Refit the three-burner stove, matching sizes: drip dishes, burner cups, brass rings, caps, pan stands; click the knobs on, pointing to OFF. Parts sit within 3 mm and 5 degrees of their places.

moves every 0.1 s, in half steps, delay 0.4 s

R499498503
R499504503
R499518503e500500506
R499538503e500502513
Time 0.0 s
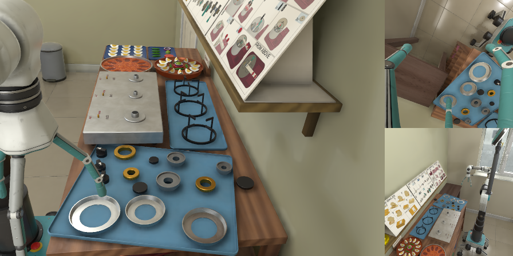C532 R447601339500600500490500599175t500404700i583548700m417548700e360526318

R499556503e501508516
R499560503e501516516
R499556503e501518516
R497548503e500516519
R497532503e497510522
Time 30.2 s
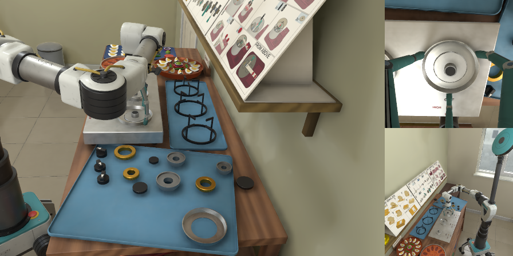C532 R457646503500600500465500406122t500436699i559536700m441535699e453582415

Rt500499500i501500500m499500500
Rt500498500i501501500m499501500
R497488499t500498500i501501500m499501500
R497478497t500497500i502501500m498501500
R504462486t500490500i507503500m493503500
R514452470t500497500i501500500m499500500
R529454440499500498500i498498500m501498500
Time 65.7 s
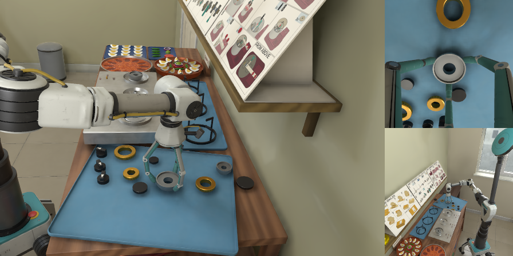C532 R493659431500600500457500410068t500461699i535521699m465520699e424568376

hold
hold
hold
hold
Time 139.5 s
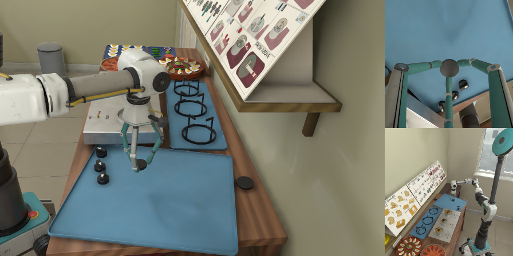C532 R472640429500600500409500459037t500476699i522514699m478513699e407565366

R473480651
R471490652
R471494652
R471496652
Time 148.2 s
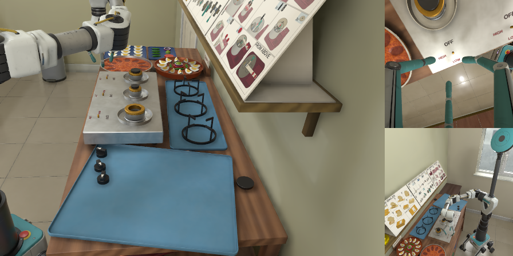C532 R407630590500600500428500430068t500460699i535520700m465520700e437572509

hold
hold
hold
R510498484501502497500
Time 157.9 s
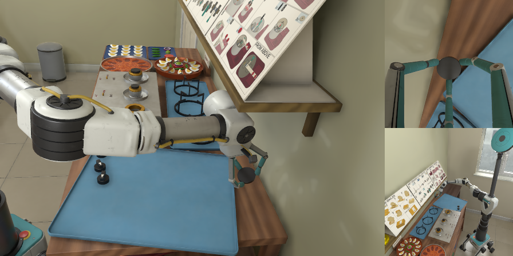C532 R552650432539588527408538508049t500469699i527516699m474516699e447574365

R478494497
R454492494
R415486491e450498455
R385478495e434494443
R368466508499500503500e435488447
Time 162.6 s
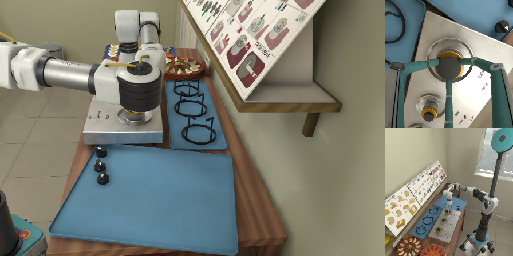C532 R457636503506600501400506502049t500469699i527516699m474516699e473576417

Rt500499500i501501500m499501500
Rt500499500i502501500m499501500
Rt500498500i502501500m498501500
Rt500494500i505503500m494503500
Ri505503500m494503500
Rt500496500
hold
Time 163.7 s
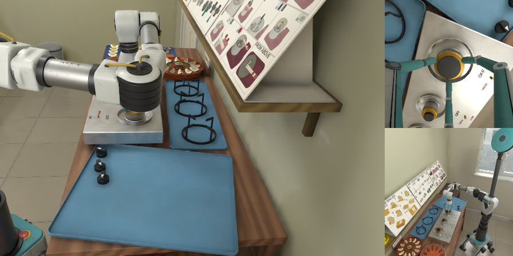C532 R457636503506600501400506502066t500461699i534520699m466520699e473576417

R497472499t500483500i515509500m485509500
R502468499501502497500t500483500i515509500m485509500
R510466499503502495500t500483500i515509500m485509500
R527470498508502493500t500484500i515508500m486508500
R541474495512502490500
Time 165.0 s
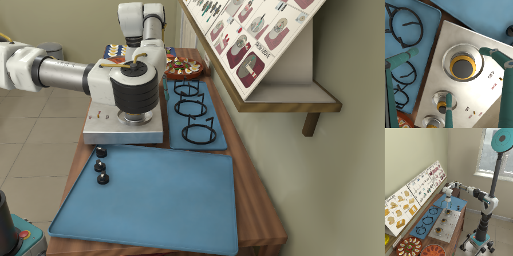C532 R467628503513599510401513504148t500419699i570541700m431540700e471574410

R559510494517502488500
R557514494517502488500
R555520495515502489500
R553524496515502489500
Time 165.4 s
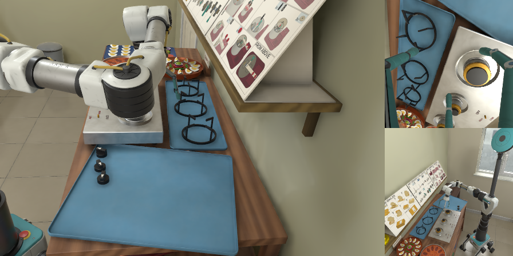C532 R477628503520596518402519507148t500419699i570541700m431540700e469572402

R553528494515502489500
R551532494515502489500
R549532495515502489500e485498467
R547534496513502489500e487502473
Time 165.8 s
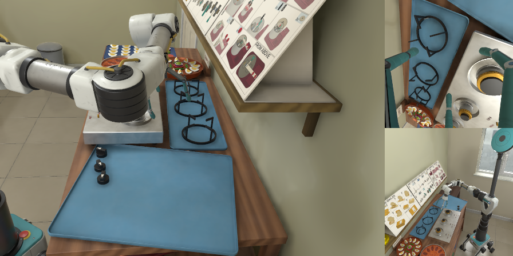C532 R486629502525594525403523509148t500419699i570541700m431540700e466571395

R539528496512502492500
R530522497508502493500
hold
R506504498503500497500
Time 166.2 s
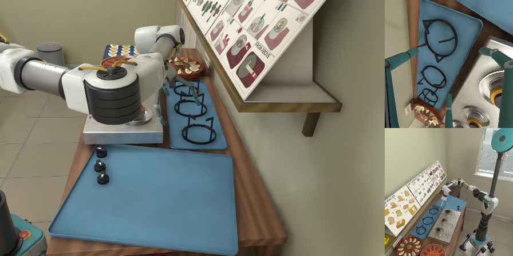C532 R496635502531589533405528513148t500419699i570541700m431540700e464570390

R500500500
hold
hold
hold
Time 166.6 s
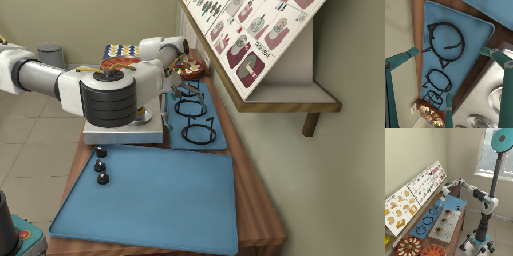C532 R502639502534586537406531515148t500419699i570541700m431540700e463570387

R499508498501500502500
R506522498503500503500
R516544497503498510500
R527560498505496515500
R538564500499496523500
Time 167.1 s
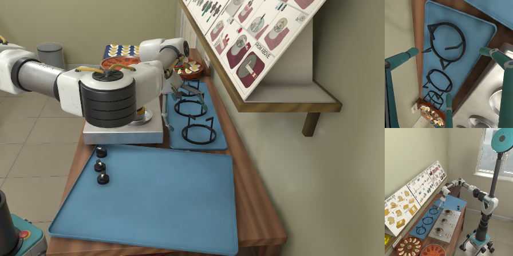C532 R502639502535586538406531515148t500419699i570541700m431540700e462570387

R549562503493496530500
R557552509482496535500
R559544513474496536500
R554536517467496534500
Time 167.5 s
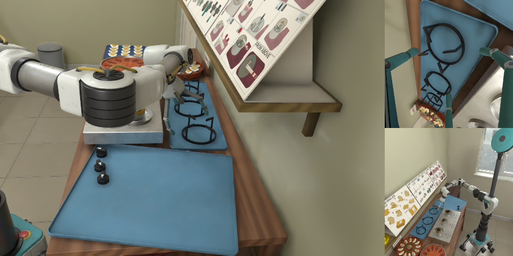C532 R504644502531587539405527515148t500419699i570541700m431540700e463570387

R545532517460498527500
R533530519458500520500
R525528519458500513500
R516524516464500507500i500498500
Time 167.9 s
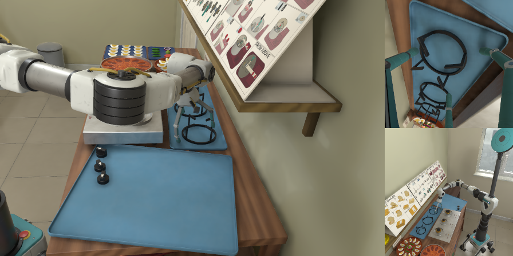C532 R511654503515593533401512511148t500419699i570541700m431540700e467574396

R509516510472500503500i499497500
R504510505i498497500
R501502502491500499500
R498500501i498498501
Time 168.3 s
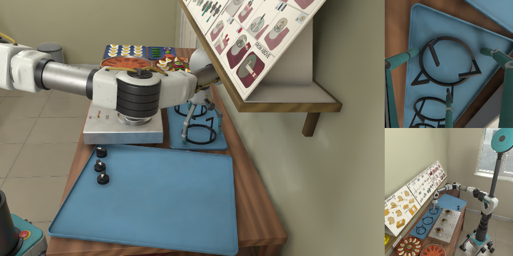C532 R517660504501599513400500509149t500419699i571543699m431540700e472580416

Rt500503500i496497501m502499500
Rt500509500i492496500m506496500
Rt500512500i489494500m510494500
Rt500502500i498499500m502499500
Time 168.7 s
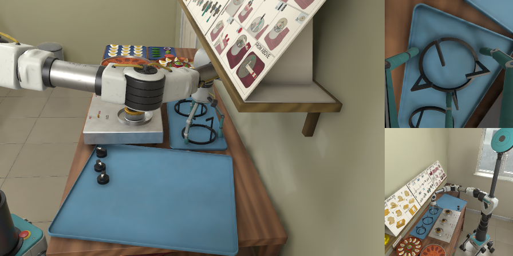C532 R518662505499600501400499509148t500419699i570540699m431540700e473581427

Rt500513501i483491502m517490502
Rt500526501i467481501m531482501
Rt500535500i456474498m543475498
Rt500533499
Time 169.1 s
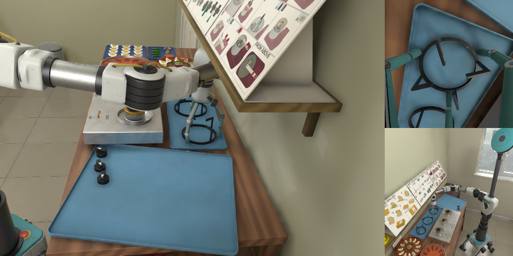C532 R518662505500600500400500509138t500425699i566537699m433539699e474581427

R496500499m542475497
R491496497504500499500
R483492493510500497500t500531500i458474498m541476498
R469484487522500495500t500530500i459475498
R456476480535500491500t500528500i462477499m537478499
R445468478541502485500t500529500i461476498m539477498
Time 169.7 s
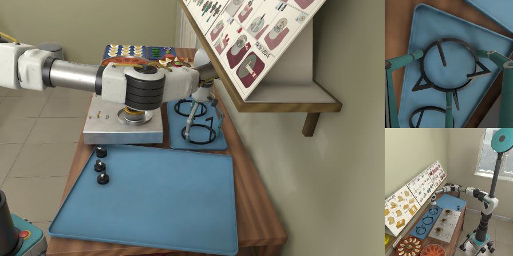C532 R518662505499600500400499509129t500431699i562537700m438536700e474581427

R440464477546502479500t500530500i460476498
R438458478545502475500
R439450480544502473500
R442438483540502473500
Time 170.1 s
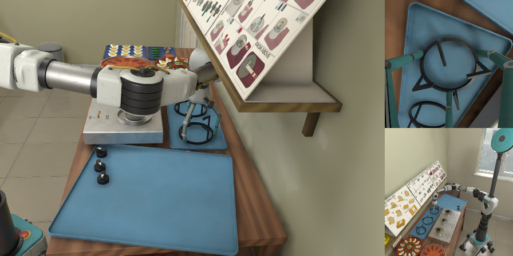C532 R515660504502599511400501509129t500430699i562537700m439536700e473580419

R447428485531502473500
R459432490522502478500
R471442495514500485500e476486457
R482460497508500491500
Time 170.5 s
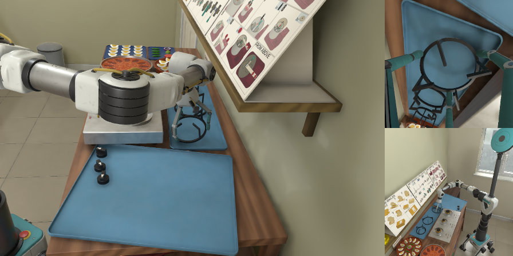C532 R507654502515593533401512511129t500431699i562537700m439537700e467574397

hold
hold
hold
hold
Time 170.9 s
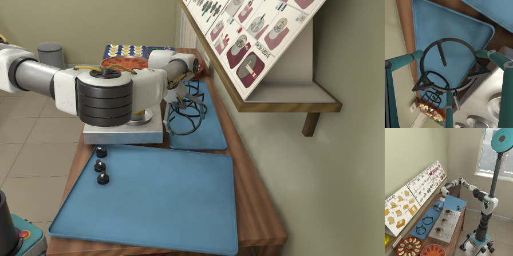C532 R502644501526586544403522514129t500431699i562537700m439537700e461569385

R494480506498500501500
R486462517496498501500
R472438543492496502500
R457424568489496504500
R442426594485494505500
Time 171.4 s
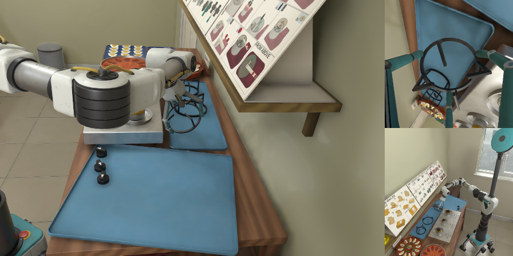C532 R502643501527586544404523515129t500431699i562537700m439537700e460569383

R432436610481494506500
R425450620482492508500
R422462624480492509500
R419474627480492509500e535516667
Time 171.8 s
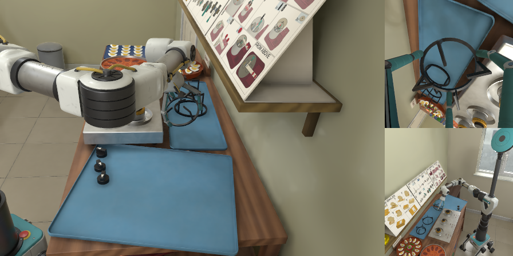C532 R499636506525587542403522512129t500431699i562537700m439537700e463570388

R419484629479492507500
R420490631481492506500
R418492631481490506500
R417492629482490508500
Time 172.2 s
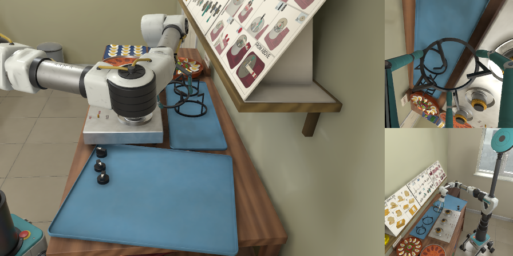C532 R489629522520592534402519507129t500431699i562537700m439537700e471575410

R417492629482490508500
R417494629482492508500
R417496629482492508500
R417494629482492510500
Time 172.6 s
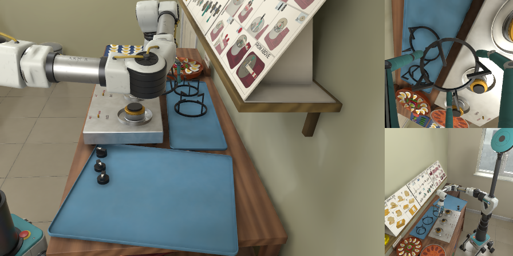C532 R476628542515596525401515501129t500431699i562537700m439537700e474576437

R419494629482490510500
R419494627482490510500
R422494624482490510500
R432496603485492507500
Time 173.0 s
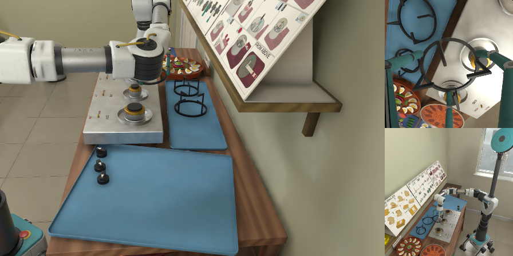C532 R464628561509598515401510495129t500431699i562537700m439537700e469575464

R446496580489494506500
R467494546
R482496523
hold
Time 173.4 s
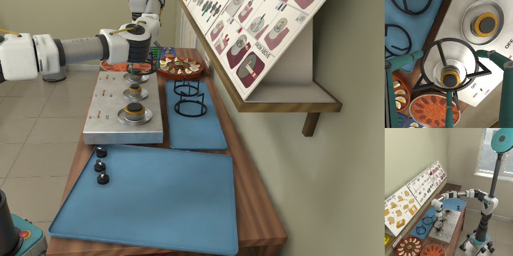C532 R452628580503600505401503489129t500431699i562537700m439537700e456573489

hold
hold
hold
R497504497i460475498m539478498
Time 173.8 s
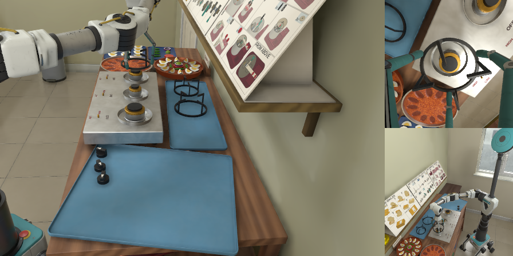C532 R445627590500600500401500486129t500431699i562537700m438537700e445570502

R497514497
R497532497
R497546497
R497556497
R497560497
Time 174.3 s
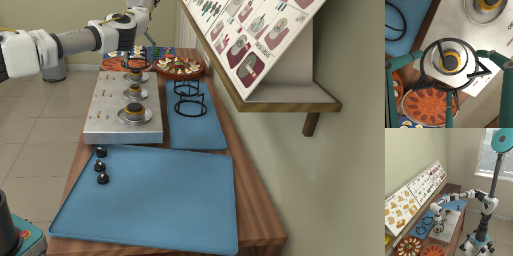C532 R445628591500600500401500486129t500431699i562537700m439537700e445570502

R497554499
R497548497
R496536499
R495528497
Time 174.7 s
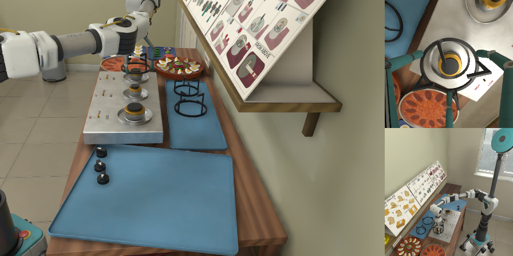C532 R445634590500600500401500486129t500431699i562537700m439537700e446574501

R496520499
R497512499
hold
hold
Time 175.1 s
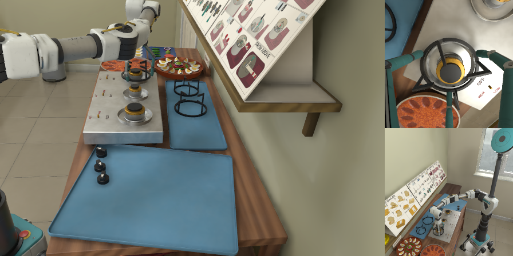C532 R445643590500600500401500486129t500431699i562537700m439537700e446578501

hold
hold
hold
hold
